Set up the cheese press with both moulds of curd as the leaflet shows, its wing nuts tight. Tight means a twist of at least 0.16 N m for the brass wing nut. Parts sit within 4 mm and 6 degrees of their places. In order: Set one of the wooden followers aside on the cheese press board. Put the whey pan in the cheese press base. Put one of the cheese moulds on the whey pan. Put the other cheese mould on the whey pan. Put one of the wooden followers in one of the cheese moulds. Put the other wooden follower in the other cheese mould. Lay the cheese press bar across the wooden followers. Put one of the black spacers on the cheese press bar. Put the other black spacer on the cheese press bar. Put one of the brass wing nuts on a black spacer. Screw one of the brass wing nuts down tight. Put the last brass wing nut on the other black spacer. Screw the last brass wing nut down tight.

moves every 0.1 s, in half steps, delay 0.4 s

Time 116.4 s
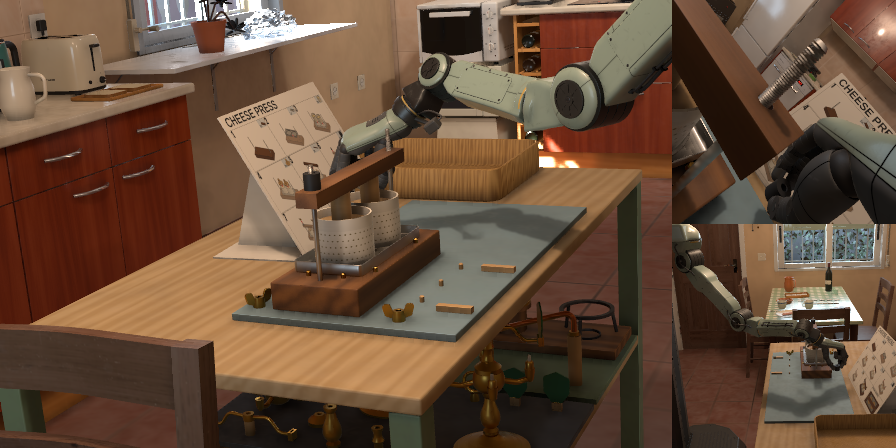C515 R500616743484597517402483508017t520537648i531574650m508573649r487551567e588570665

R521404457496498498500
R521408452
R522428446
R523454442
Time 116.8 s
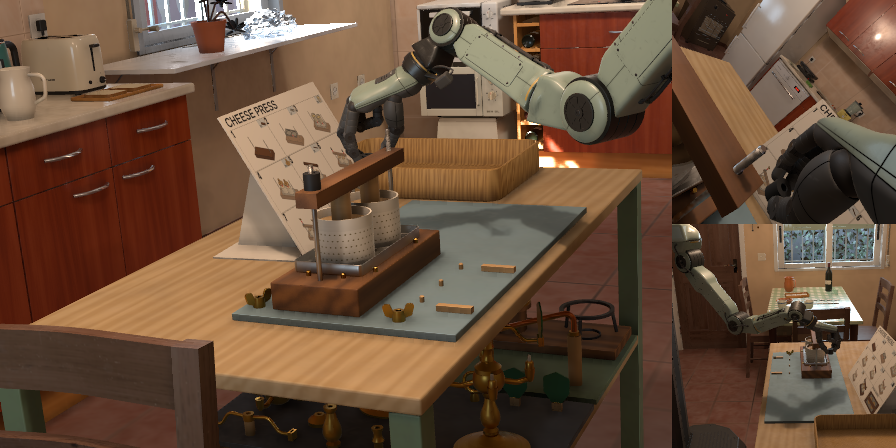C515 R505596735484597516402483507017t520537648i531574650m508573649r487551567e591573662

R520486453
R512510474
R504518489
R499510498
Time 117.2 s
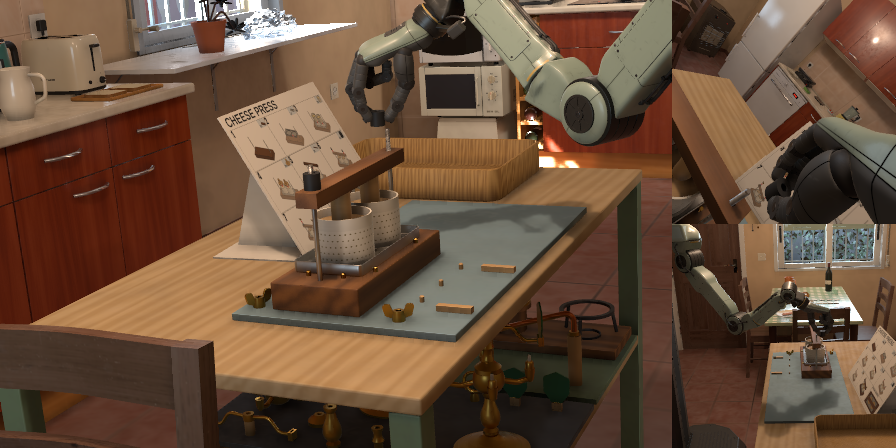C515 R510577725484598515402483507017t520537648i531574650m508573649r487551567e590574661

R500504500499498498500
hold
hold
hold
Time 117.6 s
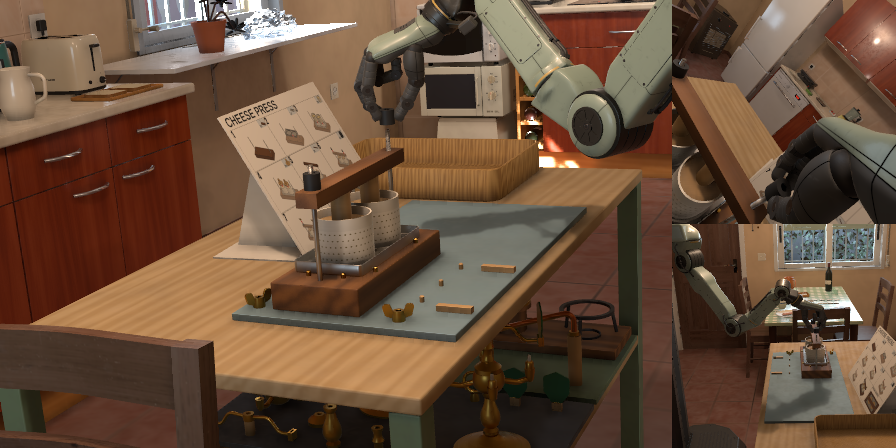C515 R513577718484598515402483507017t520537648i531574650m508573649r487551567e592578657

R498508501
R498518501497500500500
R498524501
R500528500
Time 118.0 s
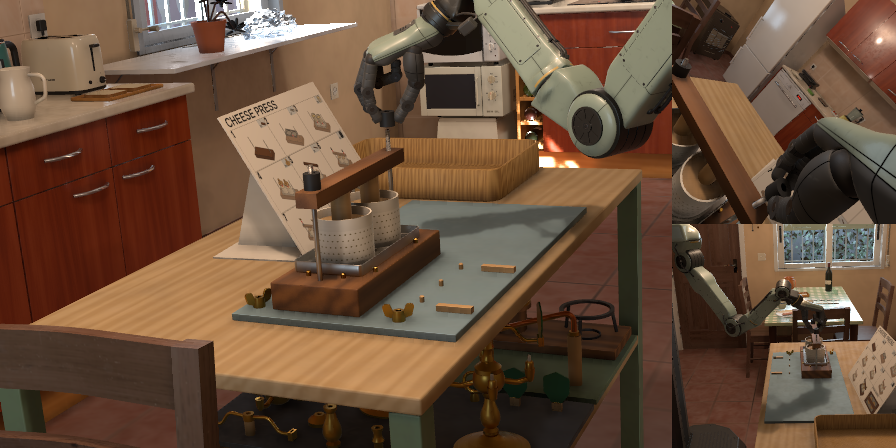C515 R513578718485598514401484506017t520537648i531574650m508573649r487551567e592578658

R500528500
R500526500
R500524500
R500522500
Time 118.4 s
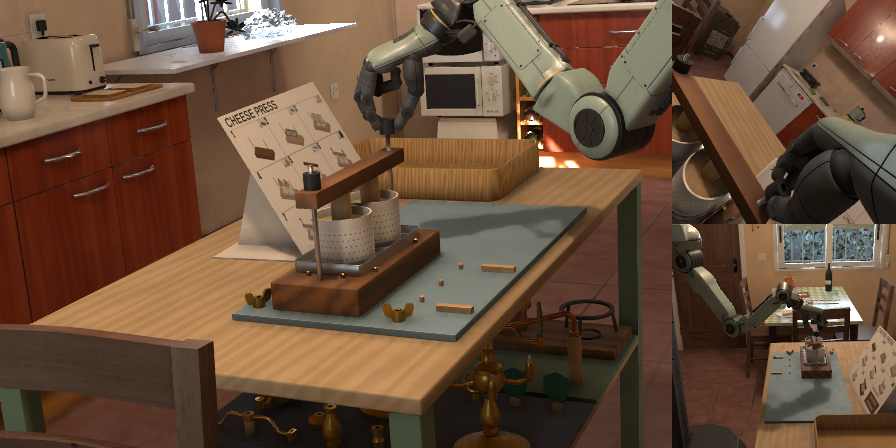C515 R513582718485598512401484506017t520537648i531574650m508573649r487551567e593578657

R500512500
hold
hold
R500502500
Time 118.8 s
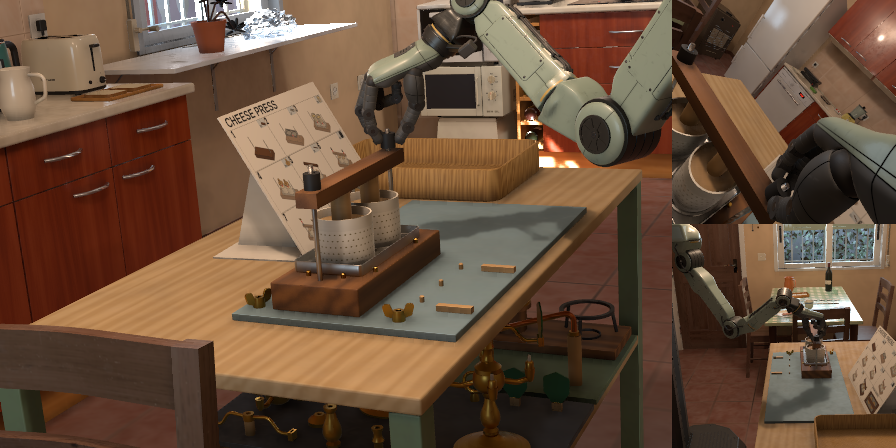C515 R513587718485598512401484506017t520537648i531574650m508573649r487551567e594580655

Rt502513497i498492498m499495499
hold
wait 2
Rt501507499i500496499m500497499
Rt500500499i501500500m501500500
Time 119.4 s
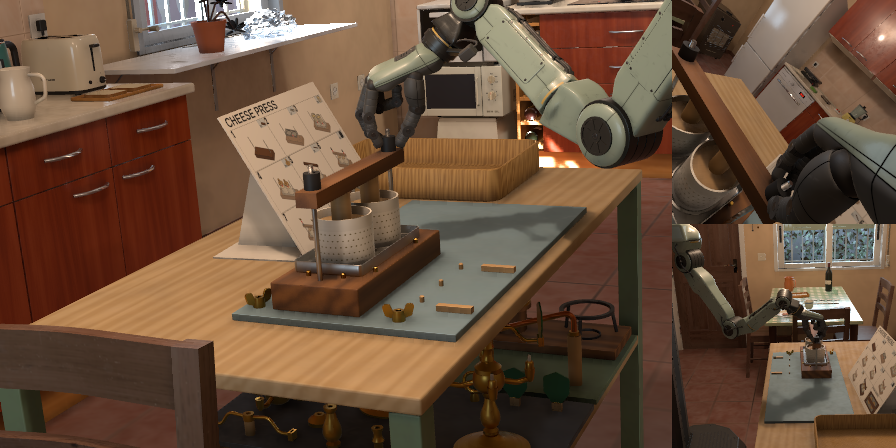C515 R513588718485598513401484506017t520537648i531574650m508573649r487551567e595581654

Rt500499500i500501500m500501500
Rm500501500
Rt500499500i499501500m500501500
Ri500501500m500502500
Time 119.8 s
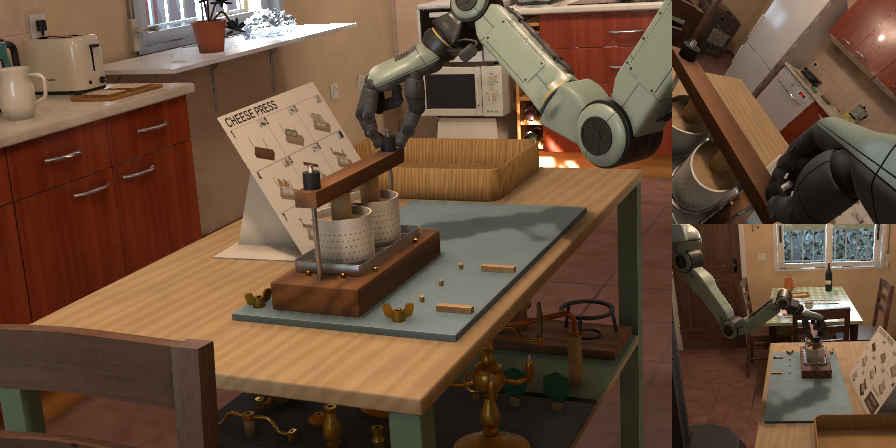C515 R513588718485598513401484506018t520537649i530574650m507573650r487551567e595581654

Rt500495500i500505500m500505500r500500501
Rt500495500i500506500m500506500r500498506
Rm500505500
Rt500499500r500499506
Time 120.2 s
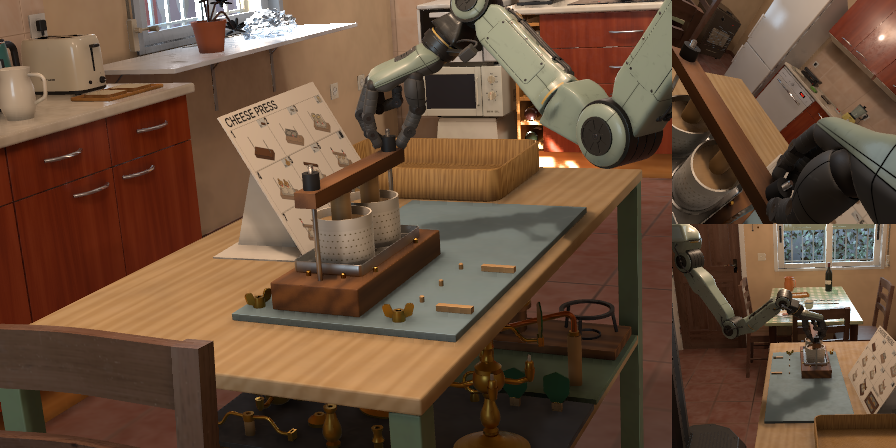C515 R513589718485598513401484506021t520535649i530576651m508575650r487551567e595581654

Ri500500499r500499506
Rr500499506
R500486500
R500464500
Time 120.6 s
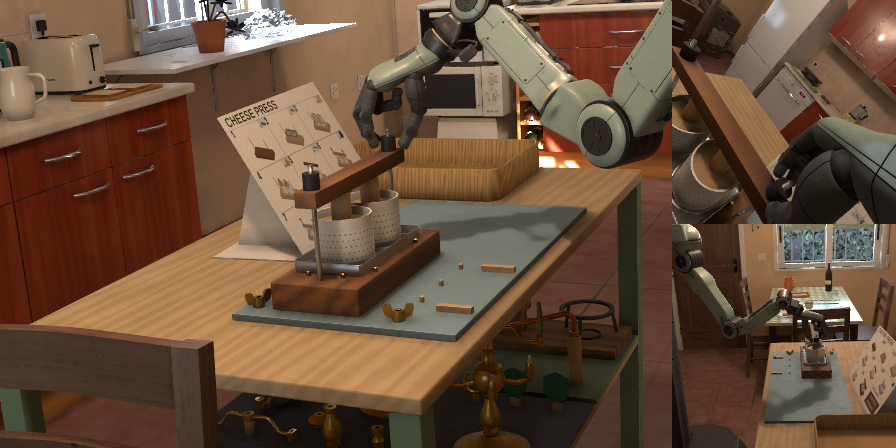C515 R513589718485598513401484506032t519530648i530581651m508581650r487549572e595581654

R496456493501504502500
R487466479500512500500
R470480463500520500500
R451494450500528500500
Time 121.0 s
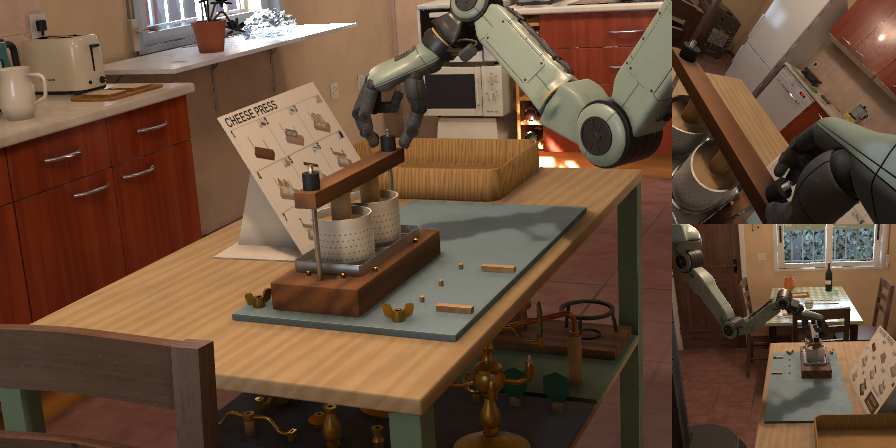C515 R513587718485598513401484506032t519530648i530581650m508582650r487548579e594581655

R435506445500532497500
R422514448500534497500
R416520454499536498500
R413528456499536498500
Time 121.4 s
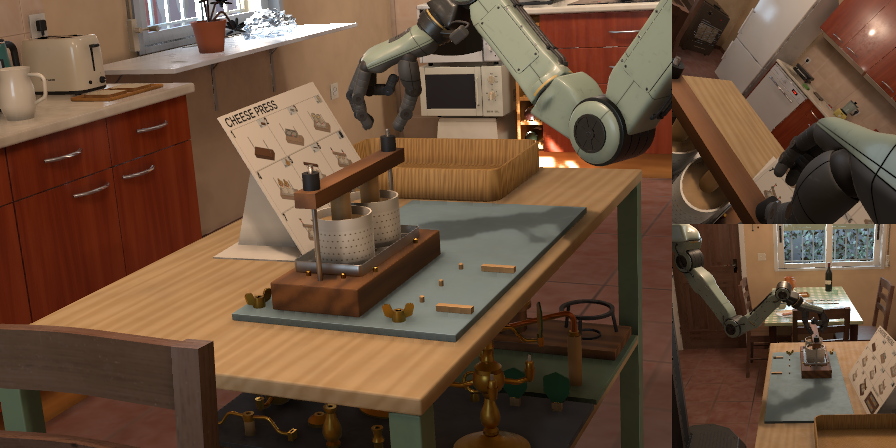C515 R510580714486598514403484515032t519530648i530581650m508582650r487548579e591580653

R415534452500536497500
R421540447500534497500
R427546444499534498500
R433550442499536498500
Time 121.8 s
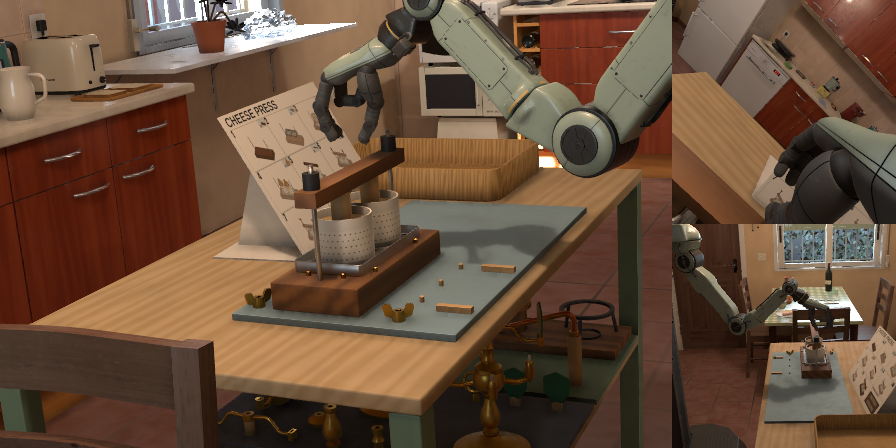C515 R494583703492598516410486540032t519530648i530581650m508582650r487548579e582581643

R434554441499536498500
R436556439497534500500
R443560441497534500500
R451562442499534498500
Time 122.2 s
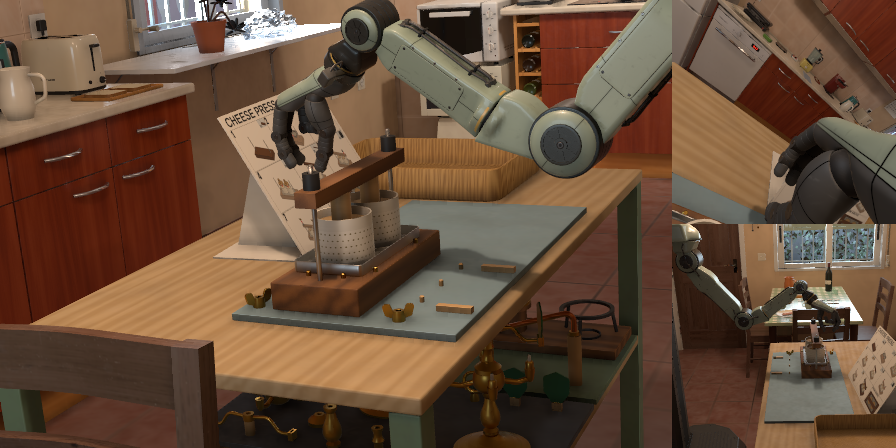C515 R476591692498599516423488563032t519530648i530581650m508582650r487548579e572578634

R461562444500530500500
R471564449500526500500
R479566455498522501500
R489562470498516501500
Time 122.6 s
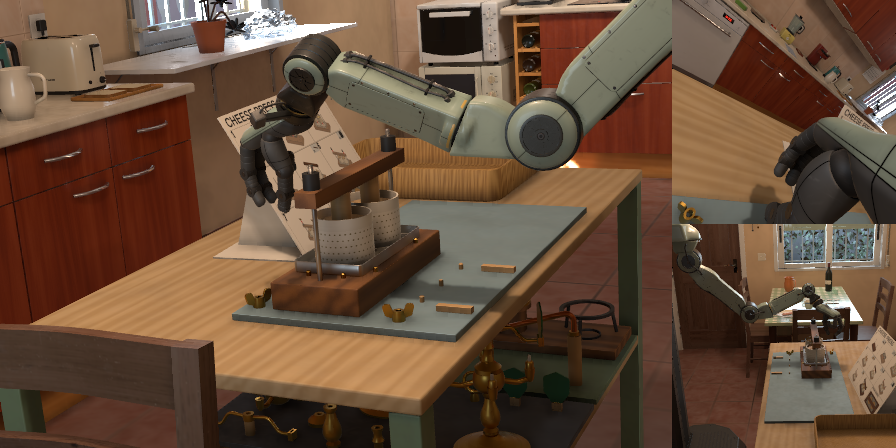C515 R463604679503599514443491582032t519530648i530581650m508582650r487548579e562572625

R495556486500508500500
R498532494
R502510499
R501500502
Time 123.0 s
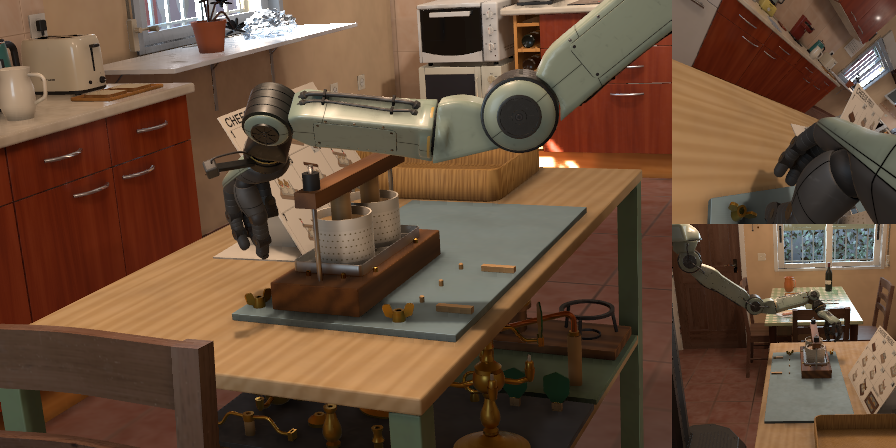C515 R456618667507599512462491592032t519530648i530581650m508582650r487548579e553564619

hold
R500502500
R501518502
R501538502
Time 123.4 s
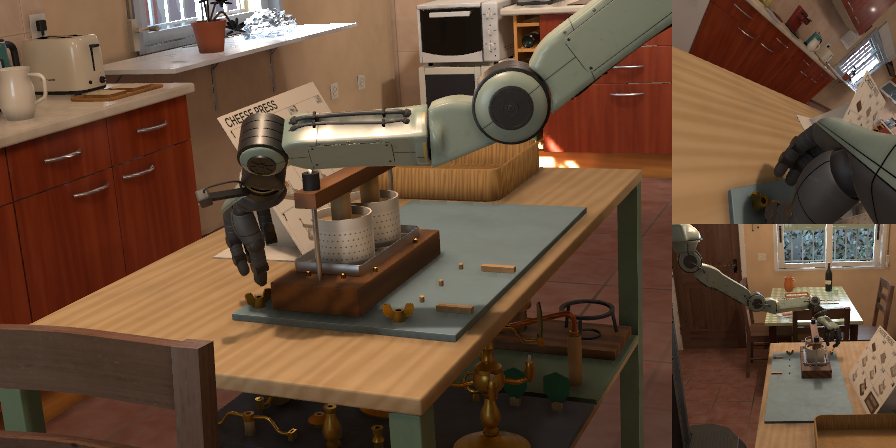C515 R455626665507599512465491593032t519530648i530581650m508582650r487548579e550561618

R501544502
R500542500
R500528500
hold
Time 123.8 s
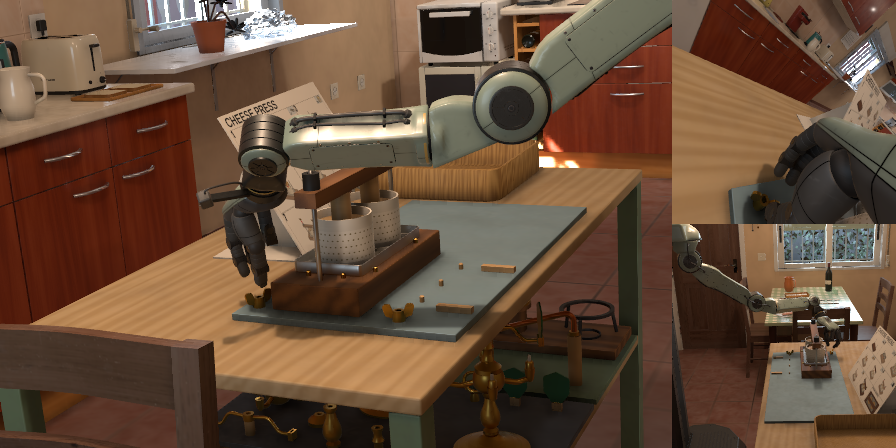C515 R456628665507599512465491593032t519530648i530581650m508582650r487548579e550561618

hold
Rt500501500m500498499
Rt500504500i500497500m500495499
Rt500505500m500495500
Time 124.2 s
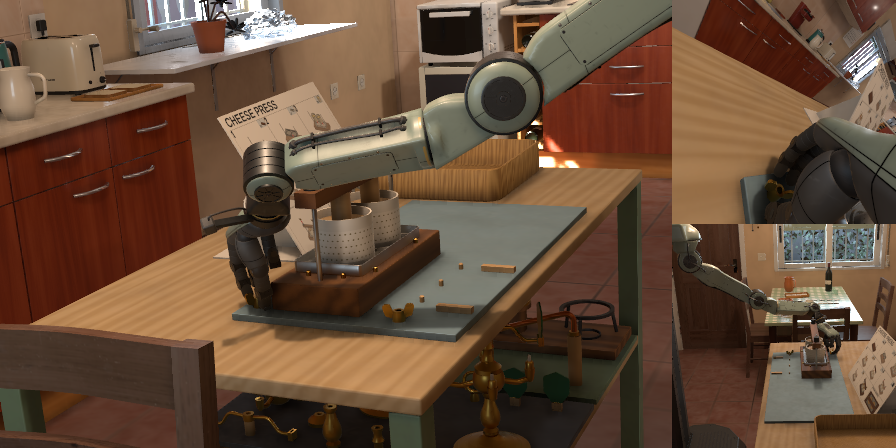C515 R456636665507599512465491593032t519530648i530581650m508582650r487548579e548558618

Ri500496500m500496500
Rt500504500i500496500m500496500
Rt500503500i500496500m500496500
Rt500504500i500496500m500496500
Rt500504500i500496500m500496500
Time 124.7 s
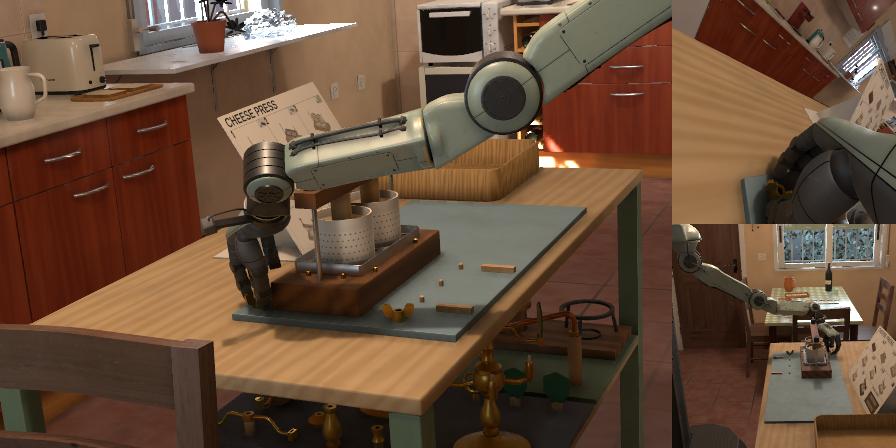C515 R456636665507599512465491593026t519534648i530579650m508578649r487548579e548558618

Rt500504500i500496500m500496500
Rt500504500i500496500m500496500
Rt500499500i500496500m500495500
Ri500496500m500501500
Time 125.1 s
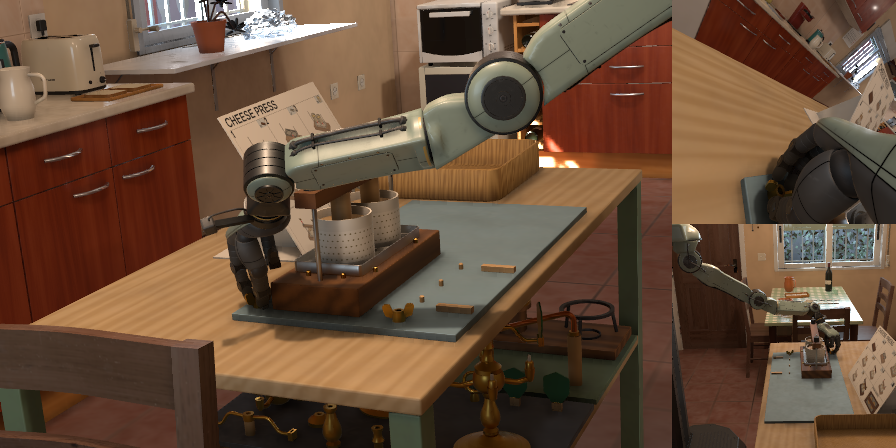C515 R456636665507599512465491593017t520538649i530574650m508573650r487548579e548558618

Rt500506499i500499500m500499499
Rt501513497i499498499m500497498r500500497
Rm500495498r500500496
Ri499496498
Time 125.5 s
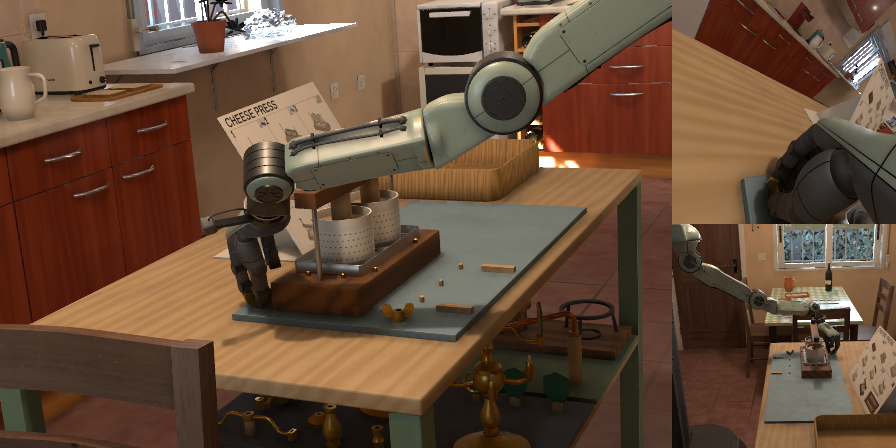C515 R456636665507599512465491593010t520540649i531570650m508569650r487548579e548558618

Rt500510497i499494498m500494498r500500497
Rr500500497
Rr500500497
R500498500r500501497
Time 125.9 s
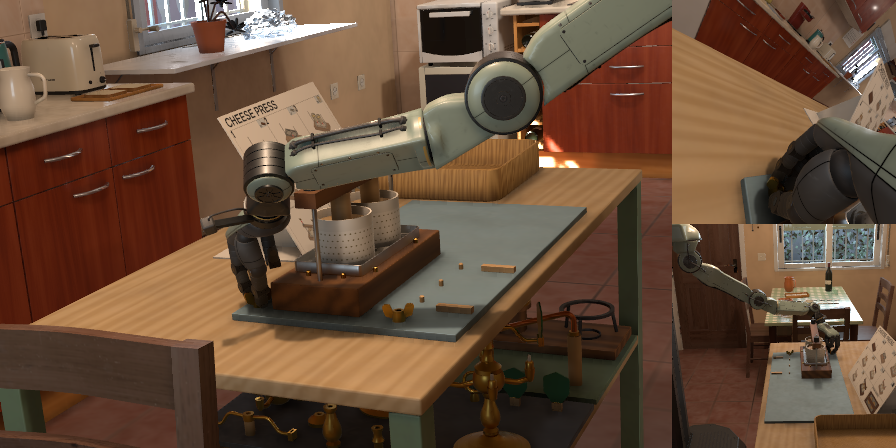C515 R456636665507599512465491593008t520543649i530570650m508569650r487548577e548558618

R500484500r500501497
R498466501
R495452512498498501500i500496499r500501497
R495442528500494500500
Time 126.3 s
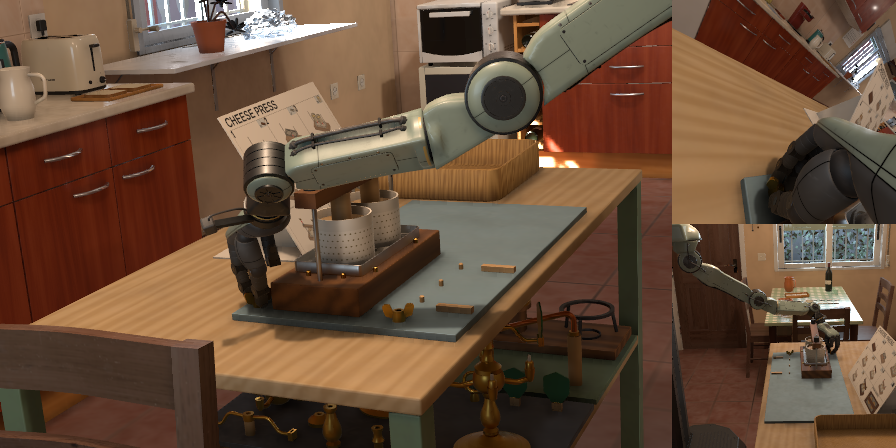C515 R456636665507599512465491593008t520542649i530569650m508569650r487548573e548558618

R503436546500488500500t501511496i499495498m499494497r500501498
R512434556500484500500t501513496i499494498m499493497r500502499
R527440558500484500500t501515495m499492496
R539446551500484500500i499494498
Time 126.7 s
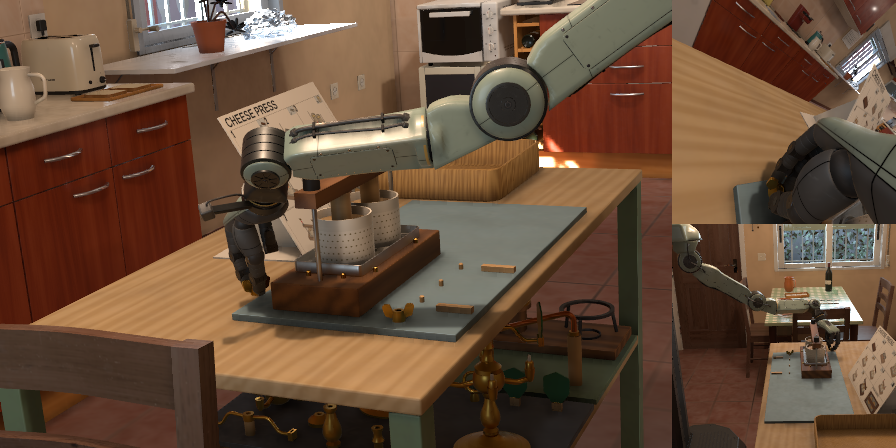C515 R455630666507599512464492593008t520542649i530569650m508569650r487550570e550560619

R551452546500484497500
R559448546500484497500
R565442552500482500500
R569440557500482500500
